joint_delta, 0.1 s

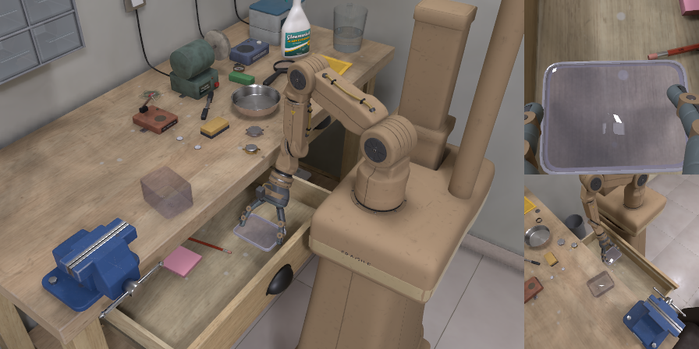R joints 102 66 113 71 41 -103, 136 -261 66, 58 -5 -81, -3 -100 5, 103, tips 0 -60 123, 10 49 127, -10 66 121. Torso joints 476. Camera 913 281 1007, -64 -44 -63, -57 82 -1

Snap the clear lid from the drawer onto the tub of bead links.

R478376593487509544485t500512504i500501500m500481506
